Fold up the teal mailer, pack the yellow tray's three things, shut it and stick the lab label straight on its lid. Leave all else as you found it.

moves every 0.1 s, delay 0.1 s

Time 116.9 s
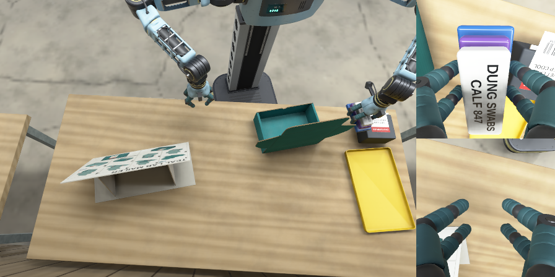C571 R489734372500600500599500517039t519472631i519528631m481528631r481472631e442666430 L652737356500600500598500518053t519534631i519465631m481465631r481534631e683659422

hold
hold
hold
hold
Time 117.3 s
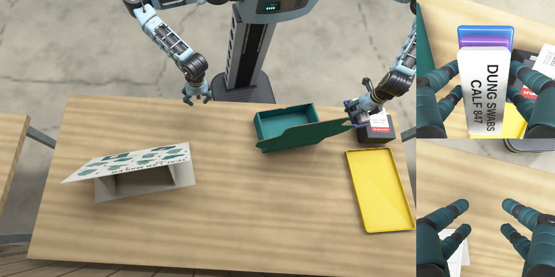C571 R488734373500600500598500518039t519472631i519528631m481528631r481472631e439666431 L651738360500600500598500519053t519534631i519465631m481465631r481534631e680659427

hold
hold
hold
hold
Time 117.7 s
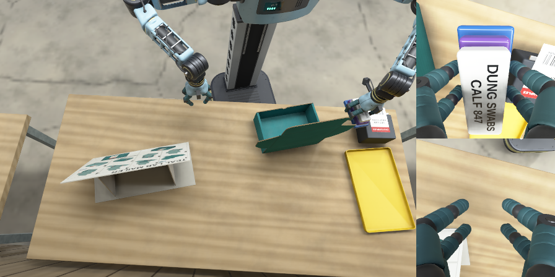C571 R488734374500600500598500518039t519472631i519528631m481528631r481472631e439667432 L651737361500600500598500519053t519534631i519465631m481465631r481534631e681659427

hold
hold
hold
Rt500503500i500498500m500498500r500502500 L489501509
